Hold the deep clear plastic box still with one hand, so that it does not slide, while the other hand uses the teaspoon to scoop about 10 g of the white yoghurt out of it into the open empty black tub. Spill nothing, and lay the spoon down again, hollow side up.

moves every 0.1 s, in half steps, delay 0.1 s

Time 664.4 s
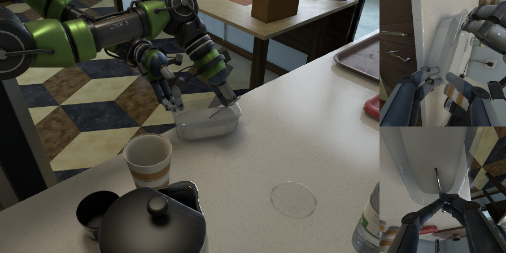C539 R518613417541590518465497594000t500495645i512504646m488506647e417556377 L487617418547555431531416455006t500514645i512487646m488495645e384554479

R498498499
hold
R498496499t500510495i500491496m500492496
R498494499t500508497i500493497m500493497
R498492499
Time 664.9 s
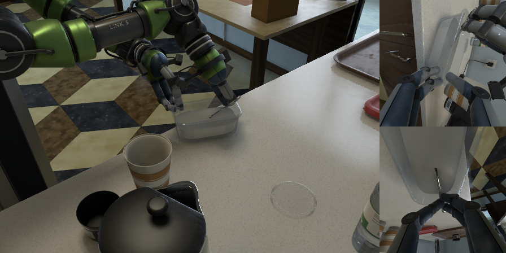C539 R518613417541590518465497594000t500495645i512504647m488506646e417556377 L487617418547555431531416455006t500514645i512487646m488495645e384554479

R498492499
R498492499
hold
hold
hold
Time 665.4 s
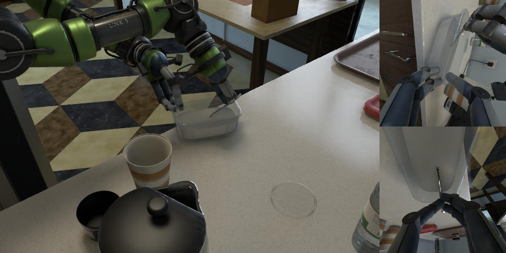C539 R519612417541589518465497594000t500495645i512504647m488505646e417556377 L487617418547555431531416455006t500514645i512487646m488495645e384554479

hold
hold
R498498499
R498494499
R498492499
